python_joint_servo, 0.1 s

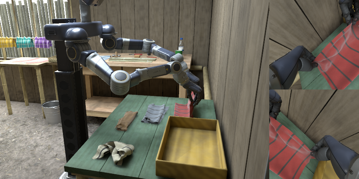R joints 17 66 -68 60 43 -60 29, 675 -66 115, 1 5 -100, 98 21 2, 0, tips 17 43 124, 21 54 126, 5 48 125, -13 47 122, -28 49 109. L joints 32 81 -99 66 67 -43 34, 663 148 100, 1 -5 -100, -98 21 -2, 0, tips 15 -40 125, 21 -53 126, 3 -50 125, -12 -47 122, -28 -49 109. Torso joints 570. Base. Camera 684 -1299 580, -26 92 -30, 96 26 -2
right.servo_j([0.301, 1.155, -1.193, 1.055, 0.757, -1.046, 0.511])
right.gripper.move(0.000)
right.move_thumb(0.017, 0.043, 0.124)
right.move_index(0.021, 0.054, 0.126)
right.move_middle(0.005, 0.048, 0.125)
right.move_ring(-0.013, 0.047, 0.122)
right.move_little(-0.028, 0.049, 0.109)
left.servo_j([0.556, 1.417, -1.734, 1.155, 1.177, -0.748, 0.592])
left.gripper.move(0.000)
left.move_thumb(0.015, -0.040, 0.125)
left.move_index(0.021, -0.053, 0.126)
left.move_middle(0.003, -0.050, 0.125)
left.move_ring(-0.012, -0.047, 0.122)
left.move_little(-0.028, -0.049, 0.109)
torso.move(0.570)
base.move(0.000, 0.000, 0.000)

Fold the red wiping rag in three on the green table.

right.servo_j([0.343, 1.100, -1.216, 1.133, 0.683, -1.016, 0.567])
right.move_thumb(0.018, 0.069, 0.112)
right.move_index(0.019, 0.035, 0.119)
right.move_middle(0.005, 0.041, 0.121)
left.servo_j([0.590, 1.393, -1.754, 1.211, 1.089, -0.709, 0.665])
left.move_thumb(0.018, -0.070, 0.112)
left.move_index(0.020, -0.034, 0.118)
left.move_middle(0.004, -0.042, 0.121)
